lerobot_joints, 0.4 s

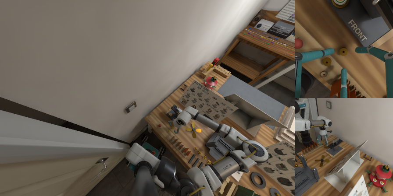R joints 103 38 -110 120 -91 74 -15, 384 -77 58, 0 0 -100, 9 -100 0, 60, tips 0 -34 200, 33 19 200, -32 18 200. Torso joints 319. Base. Camera 83 29 1026, 39 26 -88, 54 -84 0
{"j1.pos": 102.9, "j2.pos": 38.0, "j3.pos": -110.1, "j4.pos": 119.8, "j5.pos": -91.0, "j6.pos": 74.2, "j7.pos": -14.8, "grip.pos": 34, "thumb_x.pos": 0.0, "thumb_y.pos": -33.6, "thumb_z.pos": 199.6, "index_x.pos": 32.9, "index_y.pos": 19.0, "index_z.pos": 199.8, "middle_x.pos": -32.1, "middle_y.pos": 18.4, "middle_z.pos": 199.7, "t1.pos": 319.5, "forward.pos": 0.0, "left.pos": 0.0, "turn_left.pos": 0.0}

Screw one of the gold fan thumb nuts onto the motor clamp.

{"j1.pos": 101.8, "j2.pos": 37.9, "j3.pos": -110.7, "j4.pos": 119.6, "j5.pos": -92.5, "j6.pos": 73.3, "j7.pos": -14.7, "grip.pos": 21, "thumb_x.pos": 0.0, "thumb_y.pos": -23.6, "thumb_z.pos": 199.6, "index_x.pos": 21.8, "index_y.pos": 13.0, "index_z.pos": 199.8, "middle_x.pos": -21.6, "middle_y.pos": 12.4, "middle_z.pos": 199.7, "t1.pos": 319.5, "forward.pos": 0.0, "left.pos": 0.1, "turn_left.pos": 0.0}
